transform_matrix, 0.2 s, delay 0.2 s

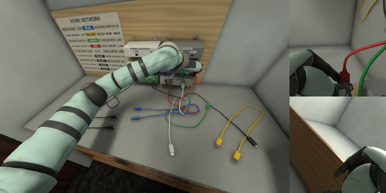R 539 -208 527, 92 38 10, -26 42 87, 16, tips 13 20 105, 12 60 105, 5 36 62. L 694 -60 149, 67 -10 -74, -3 99 -16, 0, tips 21 -33 103, 13 -51 107, 5 -38 53. Base. Head 17 27. Camera 243 24 415, 67 26 -70, 27 -96 -9
right matrix: -0.287 -0.261 0.922 0.539 0.828 0.417 0.376 -0.208 -0.482 0.871 0.097 0.527; gripper: 0.016; thumb: 0.013 0.020 0.105; index: 0.012 0.060 0.105; middle: 0.005 0.036 0.062
left matrix: -0.742 -0.029 0.670 0.694 -0.130 0.986 -0.101 -0.060 -0.658 -0.163 -0.736 0.149; gripper: 0.000; thumb: 0.021 -0.033 0.103; index: 0.013 -0.051 0.107; middle: 0.005 -0.038 0.053
base: 0.000 0.000 0.000
head: 0.291 0.476

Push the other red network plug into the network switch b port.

right matrix: -0.287 -0.260 0.922 0.541 0.827 0.419 0.376 -0.207 -0.484 0.870 0.095 0.527; middle: 0.005 0.037 0.062
left matrix: -0.740 -0.037 0.672 0.704 -0.135 0.986 -0.095 -0.052 -0.659 -0.160 -0.735 0.146; thumb: 0.017 -0.061 0.088; index: 0.020 -0.015 0.086
